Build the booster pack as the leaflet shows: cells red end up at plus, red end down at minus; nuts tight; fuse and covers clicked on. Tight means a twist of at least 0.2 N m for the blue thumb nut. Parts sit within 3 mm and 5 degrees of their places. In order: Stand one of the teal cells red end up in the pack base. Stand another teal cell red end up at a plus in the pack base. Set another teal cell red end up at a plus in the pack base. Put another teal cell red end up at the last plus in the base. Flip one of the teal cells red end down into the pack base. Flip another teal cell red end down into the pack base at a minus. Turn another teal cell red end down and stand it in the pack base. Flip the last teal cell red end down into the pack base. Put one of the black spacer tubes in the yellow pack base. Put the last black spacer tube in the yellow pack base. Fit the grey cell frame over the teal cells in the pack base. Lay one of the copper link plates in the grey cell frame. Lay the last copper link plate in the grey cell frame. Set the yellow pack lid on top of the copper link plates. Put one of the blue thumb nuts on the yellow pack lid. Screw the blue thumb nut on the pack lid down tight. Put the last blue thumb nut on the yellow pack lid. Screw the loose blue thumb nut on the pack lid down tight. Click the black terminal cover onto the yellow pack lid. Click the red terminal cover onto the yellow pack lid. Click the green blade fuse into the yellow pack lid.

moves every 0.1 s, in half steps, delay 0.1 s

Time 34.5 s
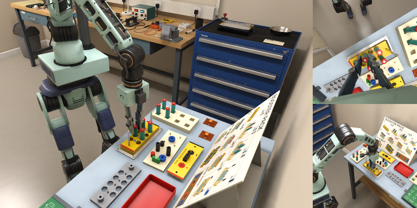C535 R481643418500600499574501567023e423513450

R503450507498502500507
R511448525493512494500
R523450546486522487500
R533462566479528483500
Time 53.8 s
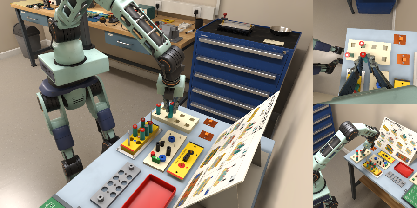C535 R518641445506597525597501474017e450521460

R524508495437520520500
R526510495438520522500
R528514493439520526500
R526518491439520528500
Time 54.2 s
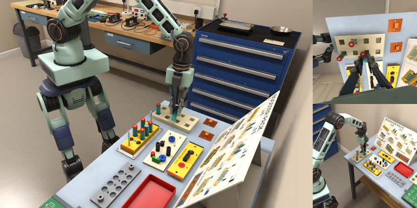C535 R523643443491598480592500460017e466523485

R526520491441520529500
R524522493445518528500e579618571
R520524494456514524500
R513524495468510518500
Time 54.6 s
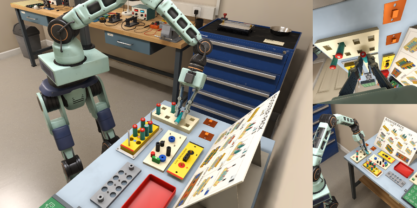C535 R529646442467578447585500447017e482546500

R505520497484504509500
R500516500
R498510500500500500500
hold
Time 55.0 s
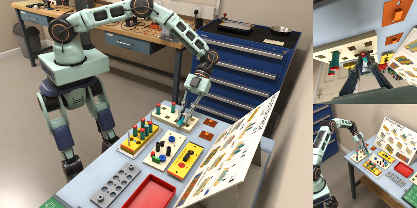C535 R530650441461570440583499445017e485554502

hold
hold
R500500500500500500513
hold
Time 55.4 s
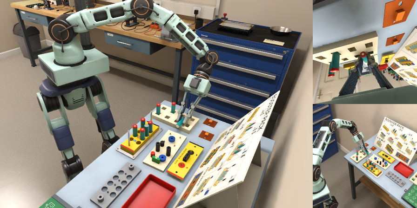C535 R530650441461570440583499445017e485554502

hold
hold
R500500500502500498500
R500498498507500495500
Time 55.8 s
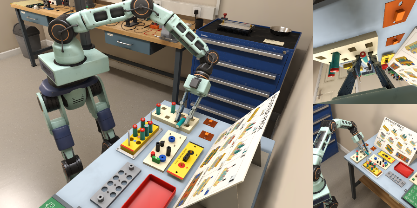C535 R530651441461570440583499445030e485554502

R497496495517500489500
R493494493531500480500
R492492488542500474500
R491492486551500470500
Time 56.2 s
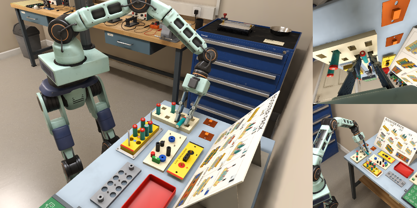C535 R529650440469583453583499445030e479541493

R491494486554502466500
R491494486554502464500
R491494486554500464500
R489496483554500464500
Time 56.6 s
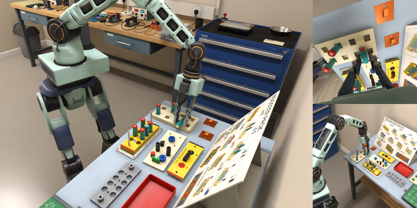C535 R527649437493599489583500444030e464528470

R489500483554500466500
R489502483556500467500
R491504486556500465500
R493506486554500466500e420574382
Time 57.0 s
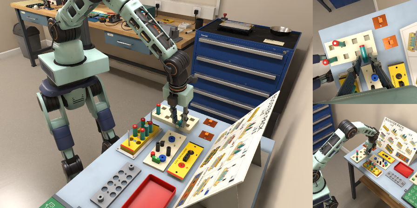C535 R524649433521592533583501444030e447533445

R493508486550500467500
R492510488542500474500
R495512493528500481500
R500518498514500491500
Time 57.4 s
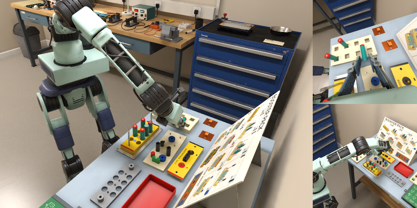C535 R522651431537573557583501445030e435549429

R500520500
R500512502
hold
hold
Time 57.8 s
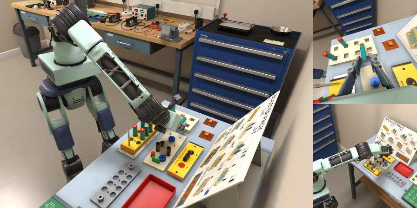C535 R522654431538571559583501445030e435552428

hold
R500502500500500500479
hold
R500500500
hold
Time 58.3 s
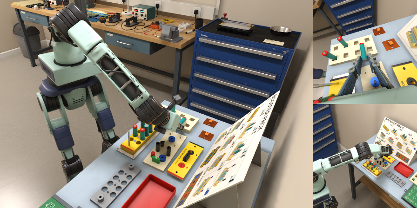C535 R522654431538571559583501445018e435552427

hold
hold
hold
hold
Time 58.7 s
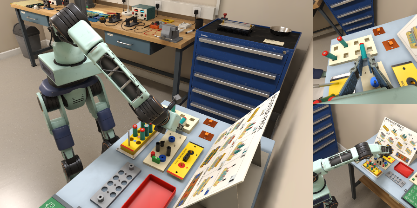C535 R522654431538571559583501445017e435552428

R500488500
R498474500498500502500
R489462496491500506500
R477456491481500512500
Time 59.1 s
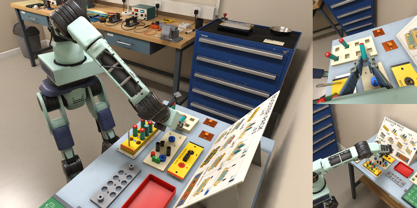C535 R521649431537574556583501445017e434547429

R464450486469500520500
R451444480460500526500
R443440478453500531500
R442442476448500534500
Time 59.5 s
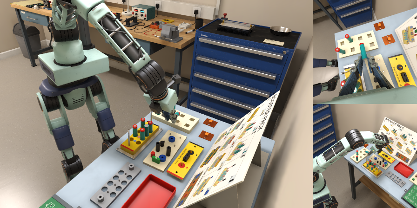C535 R511638427522592533583500444017e435524445

R440444475446500536500
R439450477446498536500
R438456475446498536500
R438460475446500536500
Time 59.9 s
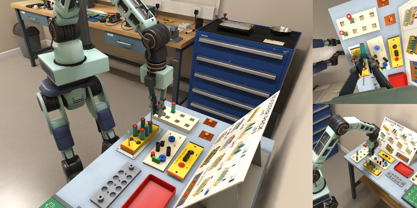C535 R498626422497600494583499445017e439509468

R440468475446500534500e520478573
R442474476446500534500
R442486474448500534500
R446498477450500533500
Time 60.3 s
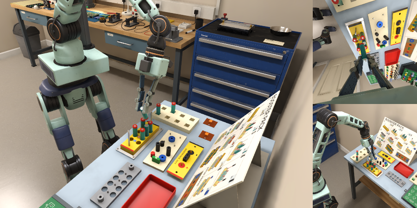C535 R485620417474587457584498445017e444505482

R457518481460500526500
R468534485472500519500
R485552493486500509500
R494562499
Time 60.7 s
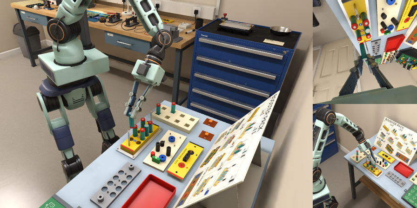C535 R479627414463571440584498445017e455512486

R498556500498498502500
R500540500
R500520500
hold
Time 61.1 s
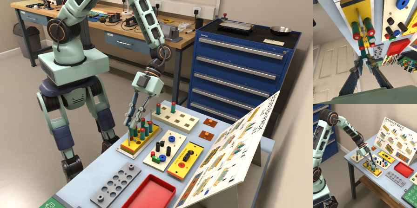C535 R479636414463570439584498446017e460517486

R500500502
hold
hold
hold
R500502498
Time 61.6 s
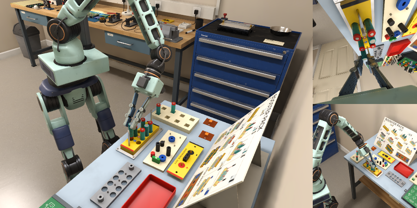C535 R479636414463570439584498446017e460517486

R499506496502500498500
R499510496
R500512498
R500512500
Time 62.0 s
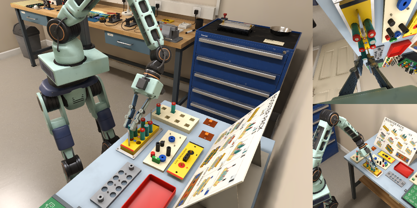C535 R478638413463571440584498446017e461518485

R500510500
R500510500
R500510500
R500512500
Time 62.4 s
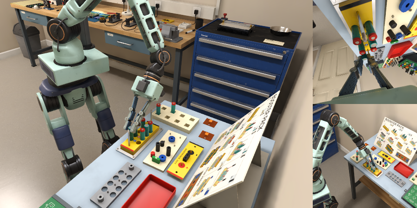C535 R478640413463571440584498446017e462519485

R500512500
R500510500
hold
hold
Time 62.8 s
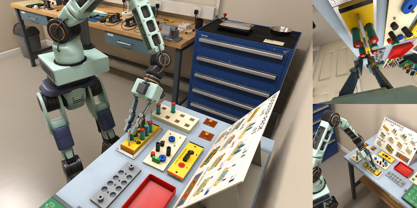C535 R478642413463571440584498446017e463520484

R500502500500500500510
R500502500500500500506
hold
R500500500
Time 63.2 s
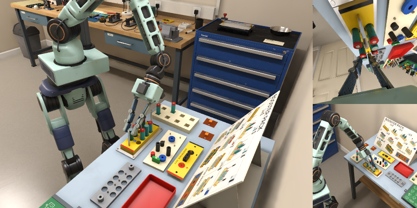C535 R478642413463571440584498446023e463520485

R500496500
R500484500
R502468502
R503452507
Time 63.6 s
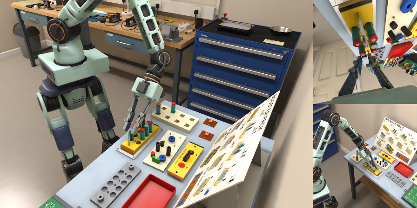C535 R479639413463571440584498446023e461518485

R509446516500498500507e468468508
R523448539500494502500
R533458560500492502500
R545474581500490502500
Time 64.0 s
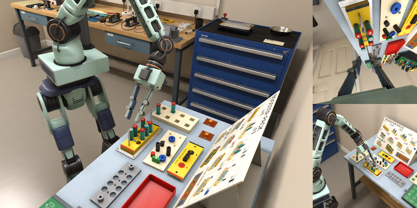C535 R483628421466571438586498450030e456512490

R547490587500490502500
R551504590500490502500
R549514588500490502500
R549522588500488502500
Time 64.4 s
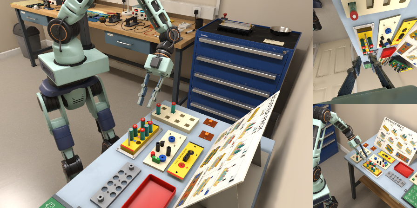C535 R494628441470570436590499457030e459513498

R546526583500488502500
R545532579502488500500
R536534565500492500500
R524532542500496500500
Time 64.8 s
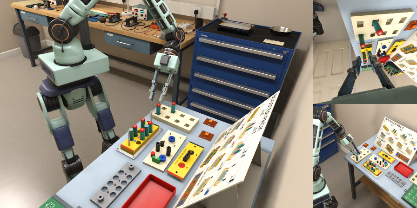C535 R504634457475570433593500464030e465518506

R514528523502496500500
hold
hold
R500500500
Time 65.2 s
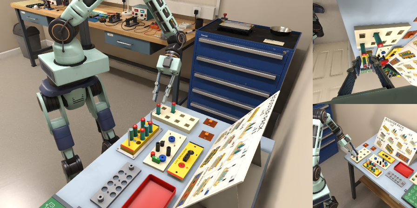C535 R506638460476570433594500466030e467521507

hold
R500504500
R498512500e506506493
R498524498498500498500
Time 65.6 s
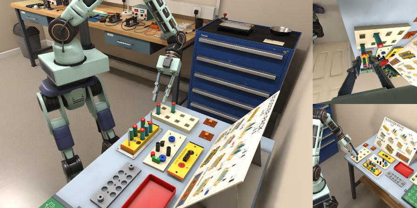C535 R506639460476570433594500466030e467521506

R498540498
R500546502
R500538500
R500526498
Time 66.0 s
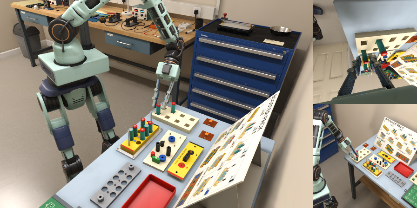C535 R505648460476570433594499466030e472526507

R500514500
hold
hold
R500498500500500500479
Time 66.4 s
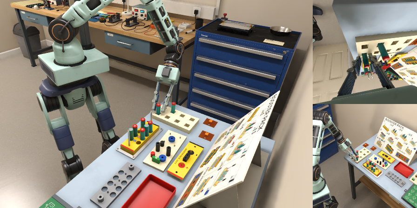C535 R505649460476570433594499466030e472528507

hold
hold
hold
hold
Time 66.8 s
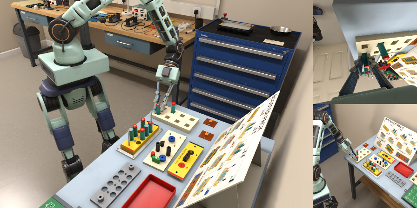C535 R505649460476570433594499466017e472528507

hold
hold
hold
R500486500
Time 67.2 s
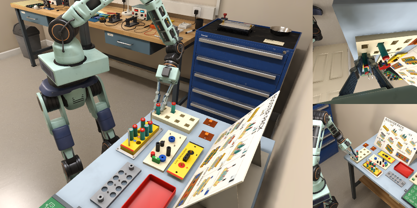C535 R505649460476570433594499466017e472528507

R500470500502500500500
R502452498506502499500
R507442497511502496500
R520438494526504491500
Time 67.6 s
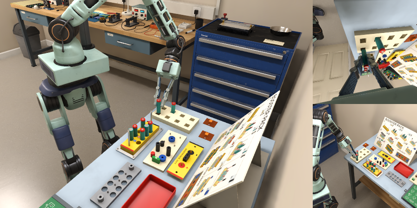C535 R506640460477573436594499465017e467520505

R531440490542508484500
R538450483553510480500
R540462482558510477500
R542476484558508475500
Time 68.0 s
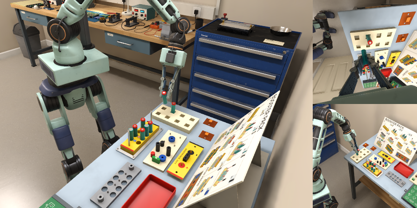C535 R513629457485593468591500459017e454510489

R544486485556508475500
R544492483557510473500e465514401
R542502482557510471500e467526393
R540510484555508470500e471540392
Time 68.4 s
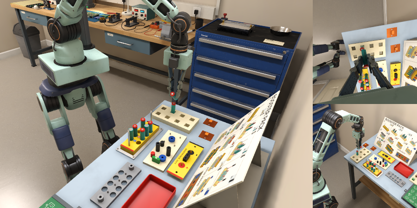C535 R522628453504600509588501453017e447513469

R540520484555508470500
R540534484555510469500
R540548484554510468500
R535562487546508473500
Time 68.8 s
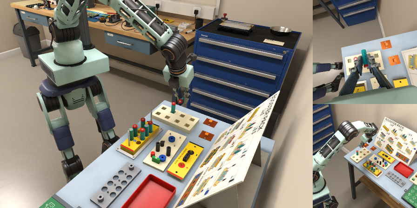C535 R531636449529583548585501448017e441528445

R528574492537508477500
R517572497524506484500
R506558499510504492500
R502538502
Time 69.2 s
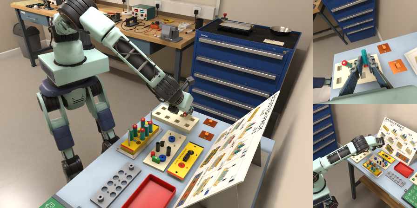C535 R534648448538572559584500445017e440547433

R500526502500500500500
hold
hold
hold
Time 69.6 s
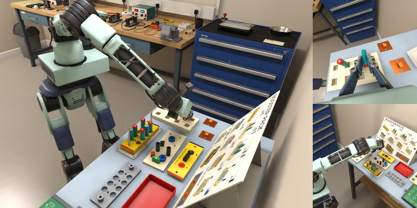C535 R534651449538572559584500445017e441549432

R500500500500500500513
hold
hold
hold
hold
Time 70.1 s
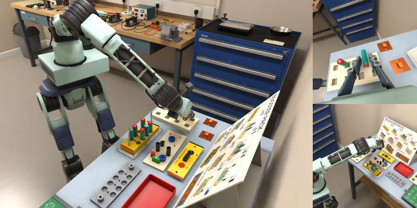C535 R534651449538572559584500445030e441549432

R502500502493500505500
R503498505483500511500
R506494511469500520500
R506494511457500528500
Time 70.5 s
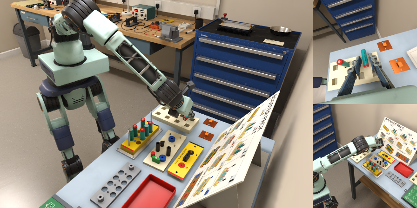C535 R534651449534578552583501445030e446542439

R507492514450500533500e568430608
R509492514448500534500
R511494515446500534500
R513494517444500535500
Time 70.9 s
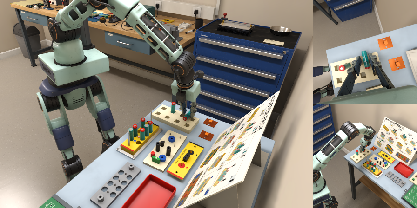C535 R536650452513597521583501445030e461530463

R511496517444500535500
R511498515444500535500
R509502514444500535500
R511504515444500535500
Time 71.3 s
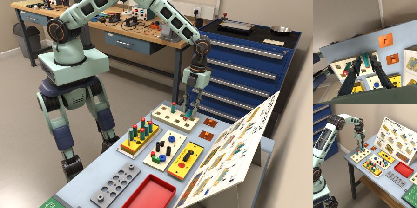C535 R539648455487597481583500444030e477537489

R509508514446500534500
R509510514448500532500
R506512509460500526500
R504516509472500519500
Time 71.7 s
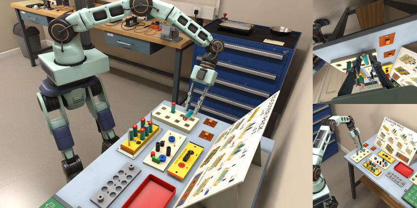C535 R542649458465578447583499444030e487561505

R500518502486498509500
R498520502495498503500
R498512500
hold
